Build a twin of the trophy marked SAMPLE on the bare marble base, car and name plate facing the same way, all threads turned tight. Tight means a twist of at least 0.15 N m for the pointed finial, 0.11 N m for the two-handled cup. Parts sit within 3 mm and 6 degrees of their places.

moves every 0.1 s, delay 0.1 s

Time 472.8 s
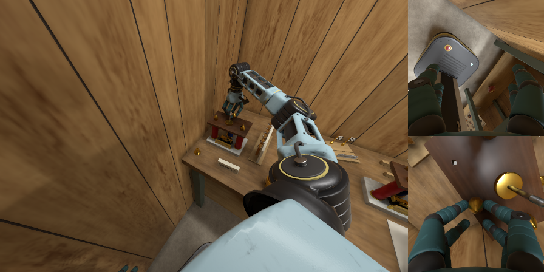C545 R538613403500600499411500454021t518482631i519519631m481518631r481483631e568569333 L436670235521592533504466594112t519566631i519434631m481434631r481566631e468612154 E458545

R500499499501502500500
R500499499500503500500m500496500
R501499499500506500500t500505498i500494498m500495498r500505498
R501499499500512500500t500511496i500485495m500488495r500512495
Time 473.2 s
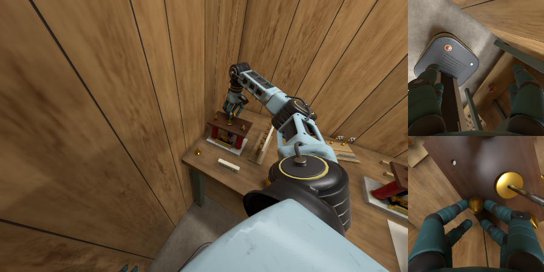C545 R538614403500600500410500455022t519481631i519520631m481514631r481486631e568569333 L436670235521592533504466594112t519566631i519434631m481434631r481566631e468612154 E458545

R503499500500524500500t500516494i500478491m500481491r500519491
R506498500500537500500r500515492
R508498499500551500500t500516494i500478491r500512494
R510498498500562500500
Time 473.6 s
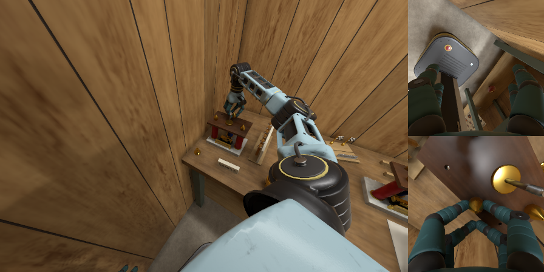C545 R539614403500600500403500477017t519484631i519517630m481506627r481494627e568569333 L436670235520592533504466594112t519566631i519434631m481434631r481566631e468612154 E458545

R511498496500568500500t500515494
R510498494500567500500
R507499495500548500500
R503498496500526500500
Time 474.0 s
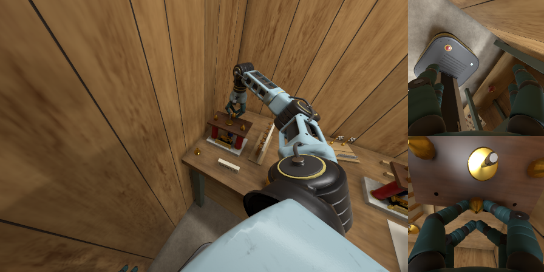C545 R543614402500600500413500548017t519484630i519517631m481506628r481494627e571569332 L436670235521592533504466594112t519566631i519434631m481434631r481566631e468612154 E458545

R501498498
hold
hold
R499498499500494500500t500511496i500483493m500491495r500509495
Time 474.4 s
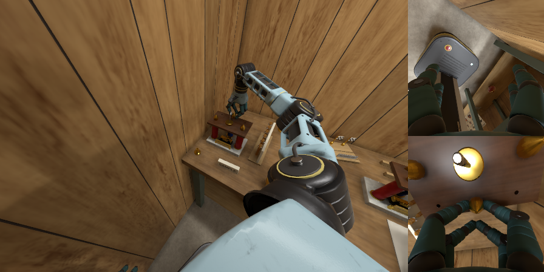C545 R543614402500600500426500567017t519484630i519517631m481506628r481494627e572569331 L436670235521592533504466594112t519566631i519434631m481434631r481566631e468612154 E458545

R498498500500485500500t500504499i500494498m500497499r500503499
R496498502500468500500t500499500i500501500m500501500r500499500
R493499502500453500500t500497500i500503500m500503500r500497500
R491499502500442500500t500495500i500505500m500505500r500495500
